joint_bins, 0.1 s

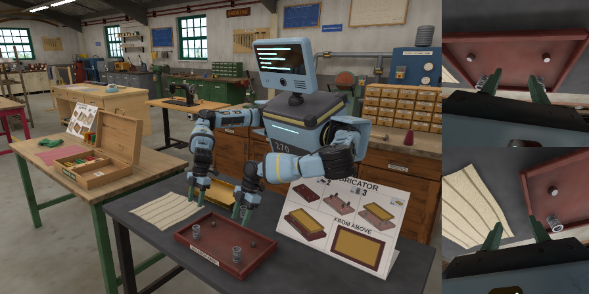R joints 115 21 -108 84 -97 64 -124, 589 -84 96, 26 6 -96, -19 98 1, 56. L joints 117 35 -111 111 -113 67 -98, 515 144 98, 35 -1 -94, 1 100 -1, 56. Torso joints 452. Base. Camera 1109 954 742, -51 -80 -32, -84 54 -2

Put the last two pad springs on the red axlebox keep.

130 141 127 142 127 129 128 130 127 120 129 135 125 134 142 129 128 128 128 128
